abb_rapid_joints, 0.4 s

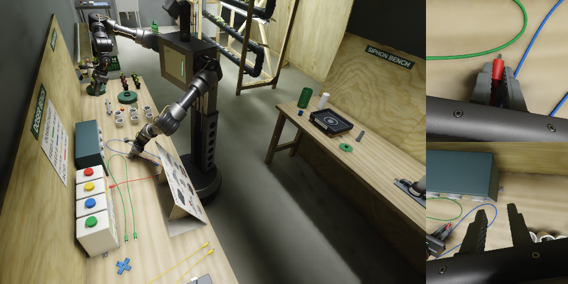R joints 112 40 -111 125 -71 -19 -7, 543 -260 358, 49 0 -87, 0 -100 0, 29. L joints 66 12 -124 84 -12 -36 -72, 531 17 16, 47 -35 -81, -60 -80 0, 15. Torso joints 859. Base. Camera 862 1099 1071, -53 -53 -66, -74 67 6
T_ROB_R: MoveAbsJ [112.2,39.9,-111.5,124.5,-71.1,-18.8,-7.2], vmax, fine, tool0;
T_ROB_R: g_MoveTo 28.6;
T_ROB_L: MoveAbsJ [66.2,12.0,-124.2,84.1,-12.4,-36.0,-72.1], vmax, fine, tool0;
T_ROB_L: g_MoveTo 14.7;
Set_torso [859.1];
Set_base [0.0,0.0,0.0];

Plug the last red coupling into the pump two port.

T_ROB_R: MoveAbsJ [112.2,39.9,-111.4,124.2,-71.0,-18.7,-7.5], vmax, fine, tool0;
T_ROB_L: MoveAbsJ [65.6,11.8,-124.0,83.2,-12.2,-35.4,-72.5], vmax, fine, tool0;
T_ROB_L: g_MoveTo 7.7;
Set_torso [858.2];
